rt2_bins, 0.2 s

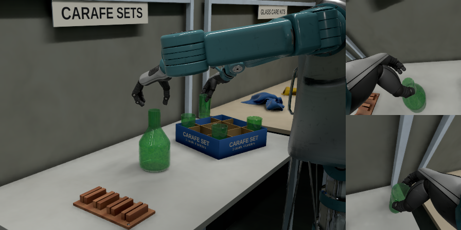R 684 -325 124, 32 32 -89, 71 -70 0, 50, tips 15 13 124, 21 78 126, 4 79 125. L 539 212 226, 20 -35 -91, -87 -50 0, 56, tips 15 -12 124, 21 -82 126, 4 -83 125. Base. Camera -238 1151 506, 58 -77 -26, -80 -60 1

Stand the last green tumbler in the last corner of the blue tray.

0 105 143 149 128 128 128 161 128 128 128 128 128 128 128 128 128 128 128 128 128 128 128 106 128 128 128 128 128 128 128 128 128 128 128 128
